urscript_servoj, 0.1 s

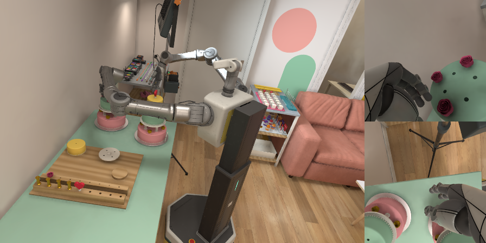R joints 110 40 -117 65 -23 56 -65, 734 24 341, 8 91 -41, -4 -41 -91, 45, tips 26 88 116, 35 145 115, 6 155 121, -23 146 116. L joints 71 64 -54 74 -115 66 -146, 777 342 266, 4 1 -100, -99 -12 -4, 37, tips 14 -24 134, 26 -78 136, 7 -77 136, -11 -44 71. Torso joints 728. Base. Camera -583 1141 1027, 55 -67 -50, -71 -69 15
servoj([1.9151, 0.7068, -2.0489, 1.1365, -0.4034, 0.9804, -1.1430]) # right
rq_move(144) # right
set_thumb([0.026, 0.088, 0.116]) # right
set_index([0.035, 0.145, 0.115]) # right
set_middle([0.006, 0.155, 0.121]) # right
set_ring([-0.023, 0.146, 0.116]) # right
servoj([1.2392, 1.1106, -0.9435, 1.2928, -2.0012, 1.1580, -2.5437]) # left
rq_move(164) # left
set_thumb([0.014, -0.024, 0.134]) # left
set_index([0.026, -0.078, 0.136]) # left
set_middle([0.007, -0.077, 0.136]) # left
set_ring([-0.011, -0.044, 0.071]) # left
set_torso([0.728])
set_base([0.000, 0.000, 0.0000])

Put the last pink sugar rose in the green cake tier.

servoj([1.9146, 0.7058, -2.0491, 1.1346, -0.4030, 0.9814, -1.1434]) # right
set_thumb([0.026, 0.089, 0.116]) # right
servoj([1.1878, 1.2209, -0.9321, 1.3689, -1.9873, 1.1574, -2.4875]) # left
rq_move(162) # left
set_ring([-0.011, -0.043, 0.070]) # left
set_base([0.000, 0.000, -0.0007])
